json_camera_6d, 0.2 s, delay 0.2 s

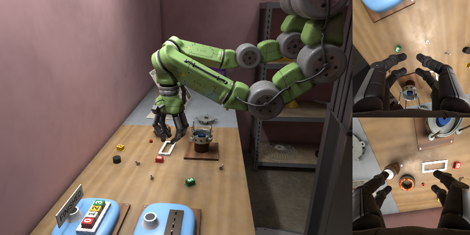R 0 -54 1195, 5 93 37, -32 36 -87, 95, tips 19 -56 147, 18 55 147, -18 55 147, -18 -55 147. L -18 65 885, 4 93 37, -86 -16 48, 20, tips 18 18 147, 18 -18 146, -18 -18 146, -18 18 146. Base. Camera 563, -4 -93 -37
{"right": {"position": [0.000, -0.054, 1.195], "rotation": [0.946, 0.079, -0.316, -0.322, 0.364, -0.874], "gripper": 0.095, "thumb": [0.019, -0.056, 0.147], "index": [0.018, 0.055, 0.147], "middle": [-0.018, 0.055, 0.147], "ring": [-0.018, -0.055, 0.147]}, "left": {"position": [-0.018, 0.065, 0.885], "rotation": [-0.504, 0.336, -0.795, -0.863, -0.159, 0.480], "gripper": 0.020, "thumb": [0.018, 0.018, 0.147], "index": [0.018, -0.018, 0.146], "middle": [-0.018, -0.018, 0.146], "ring": [-0.018, 0.018, 0.146]}, "base": [0.000, 0.000, 0.000]}

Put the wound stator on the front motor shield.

{"right": {"position": [-0.061, -0.033, 1.251], "rotation": [0.921, 0.114, -0.371, -0.387, 0.356, -0.851], "gripper": 0.096, "thumb": [0.019, -0.056, 0.147], "index": [0.018, 0.056, 0.147], "middle": [-0.018, 0.056, 0.146], "ring": [-0.018, -0.056, 0.146]}, "left": {"position": [-0.018, 0.065, 0.885], "rotation": [-0.504, 0.336, -0.795, -0.863, -0.157, 0.480], "gripper": 0.019, "thumb": [0.018, 0.018, 0.147], "index": [0.018, -0.017, 0.146], "middle": [-0.018, -0.019, 0.146], "ring": [-0.018, 0.018, 0.146]}, "base": [0.000, 0.000, 0.000]}
